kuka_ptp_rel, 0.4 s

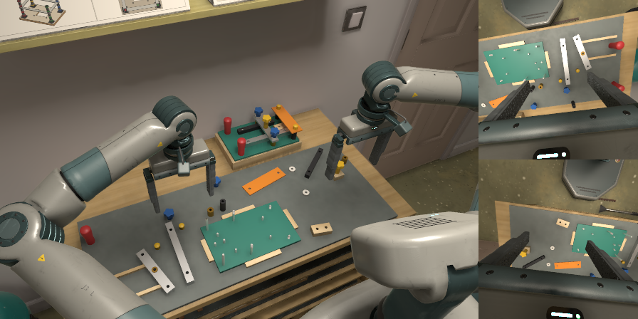R joints 117 55 -92 125 -65 97 -108, 450 -268 312, 0 0 -100, 0 100 0, 128. L joints 98 37 -79 110 -78 103 -105, 549 159 272, 0 0 -100, 0 100 0, 128. Torso joints 677. Base. Camera -26 284 1014, 63 -30 -72, -40 -91 3

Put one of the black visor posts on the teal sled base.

R: PTP_REL {A1 0.17, A2 -0.38, A3 0.05, A4 0.16, A5 0.17, A6 -0.03, A7 0.52}
L: PTP_REL {A1 -0.03, A2 0.44, A3 0.11, A4 0.32, A5 0.05, A6 -0.06, A7 -0.10}
SET_base({forward 11.0, left -37.7, turn_left 0.57})
